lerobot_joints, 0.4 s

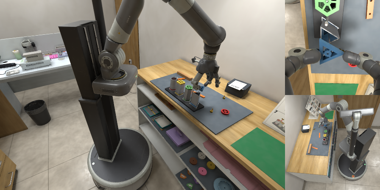R joints 4 23 12 108 -21 57 -46, 574 60 159, 2 1 -100, 74 68 2, 36, tips 0 -32 158, 30 95 176, 0 28 160, -30 95 176. Torso joints 775. Base. Camera 406 -704 605, -20 79 -58, 97 23 -2
{"j1.pos": 3.6, "j2.pos": 23.4, "j3.pos": 12.0, "j4.pos": 107.6, "j5.pos": -20.7, "j6.pos": 56.6, "j7.pos": -46.5, "grip.pos": 24, "thumb_x.pos": 0.0, "thumb_y.pos": -31.9, "thumb_z.pos": 158.0, "index_x.pos": 30.3, "index_y.pos": 95.2, "index_z.pos": 176.2, "middle_x.pos": 0.0, "middle_y.pos": 27.7, "middle_z.pos": 160.3, "ring_x.pos": -30.3, "ring_y.pos": 95.2, "ring_z.pos": 175.8, "t1.pos": 775.0, "forward.pos": 0.0, "left.pos": 0.0, "turn_left.pos": 0.0}

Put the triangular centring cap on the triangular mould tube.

{"j1.pos": 2.9, "j2.pos": 23.7, "j3.pos": 12.2, "j4.pos": 109.1, "j5.pos": -20.0, "j6.pos": 54.1, "j7.pos": -44.7, "grip.pos": 14, "thumb_x.pos": 0.0, "thumb_y.pos": -25.0, "thumb_z.pos": 154.9, "index_x.pos": 30.3, "index_y.pos": 95.6, "index_z.pos": 176.2, "middle_x.pos": 0.0, "middle_y.pos": 17.3, "middle_z.pos": 156.4, "ring_x.pos": -30.3, "ring_y.pos": 96.0, "ring_z.pos": 175.6, "t1.pos": 775.0, "forward.pos": 0.0, "left.pos": 0.0, "turn_left.pos": 0.0}
